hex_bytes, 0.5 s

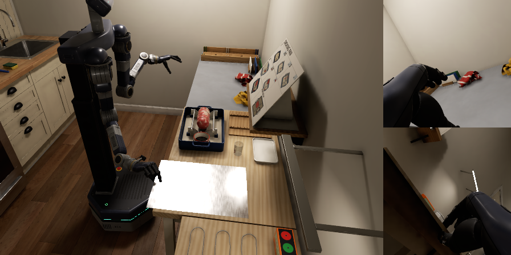R -150 957 917, 60 48 -63, 57 -82 -8, 0, tips 15 36 124, 16 56 125, 6 44 74, -10 40 66, -22 39 60. L -116 785 1905, 68 73 6, -68 66 -32, 96, tips 15 9 124, 21 -103 125, 4 -104 125, -12 -104 122, -27 -102 104. Base. Camera 961, 1 57 82, 100 -1 0

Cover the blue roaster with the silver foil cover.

80581D7FE800800800FF27F683280D8037DD805800800800800800800800800800800800800800800800000800800800800800800800800800800800800800800800800800800
